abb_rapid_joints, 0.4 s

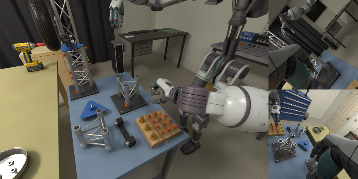R joints 36 74 -14 117 90 -70 -14, 562 -381 1136, 0 0 -100, 71 71 0, 44, tips 21 26 153, 34 90 154, 9 90 154. L joints 20 38 -22 107 96 -62 -85, 529 107 871, 25 -46 -85, 14 89 -44, 12, tips 21 -35 153, 23 -81 155, 9 -55 93. Torso joints 546. Base. Camera 797 528 1283, -29 -75 -60, -93 36 -1
T_ROB_R: MoveAbsJ [35.6,73.8,-14.0,117.2,89.8,-69.8,-14.1], vmax, fine, tool0;
T_ROB_R: g_MoveTo 44.2;
T_ROB_R: Set_thumb [21.1,25.8,152.8];
T_ROB_R: Set_index [33.9,90.4,154.3];
T_ROB_R: Set_middle [9.1,90.4,154.3];
T_ROB_L: MoveAbsJ [19.8,38.3,-21.7,107.2,96.0,-62.3,-84.6], vmax, fine, tool0;
T_ROB_L: g_MoveTo 11.7;
T_ROB_L: Set_thumb [21.1,-35.5,152.9];
T_ROB_L: Set_index [23.2,-80.5,154.8];
T_ROB_L: Set_middle [8.9,-54.7,93.1];
Set_torso [546.2];
Set_base [0.0,0.0,0.0];

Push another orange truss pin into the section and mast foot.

T_ROB_R: g_MoveTo 44.7;
T_ROB_R: Set_thumb [21.1,25.0,152.7];
T_ROB_R: Set_index [33.9,90.8,154.3];
T_ROB_R: Set_middle [9.1,90.3,154.3];
T_ROB_L: MoveAbsJ [20.3,38.7,-22.6,106.2,98.1,-68.0,-102.7], vmax, fine, tool0;
T_ROB_L: g_MoveTo 11.8;
T_ROB_L: Set_thumb [20.9,-34.8,152.6];
T_ROB_L: Set_index [23.1,-80.5,154.8];
T_ROB_L: Set_middle [8.8,-54.7,93.2];
